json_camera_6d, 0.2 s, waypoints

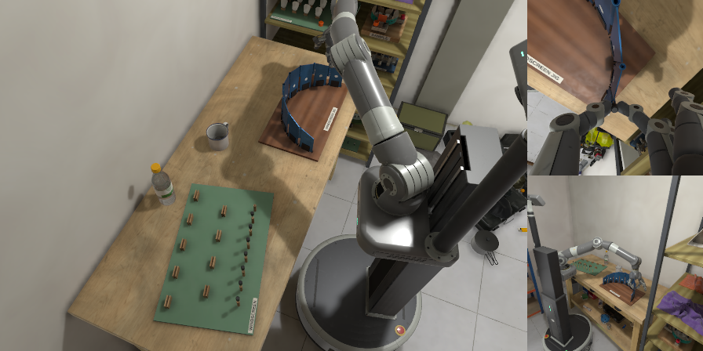R 287 -491 1745, -3 48 88, -25 -85 45, 6, tips 0 -17 175, 30 98 176, 0 12 178, -30 95 176. Base. Camera 1338, 0 -55 -83
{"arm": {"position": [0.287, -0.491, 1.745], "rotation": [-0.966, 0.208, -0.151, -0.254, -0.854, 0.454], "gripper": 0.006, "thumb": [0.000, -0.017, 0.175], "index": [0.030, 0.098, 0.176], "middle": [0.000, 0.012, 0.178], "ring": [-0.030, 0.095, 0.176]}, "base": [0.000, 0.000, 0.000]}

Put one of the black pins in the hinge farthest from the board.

{"arm": {"position": [0.287, -0.483, 1.757], "rotation": [-0.964, 0.216, -0.157, -0.264, -0.852, 0.452], "gripper": 0.000, "thumb": [0.000, -0.001, 0.169], "index": [0.030, 0.097, 0.176], "middle": [0.000, -0.013, 0.165], "ring": [-0.030, 0.094, 0.176]}, "base": [0.001, 0.000, 0.000]}
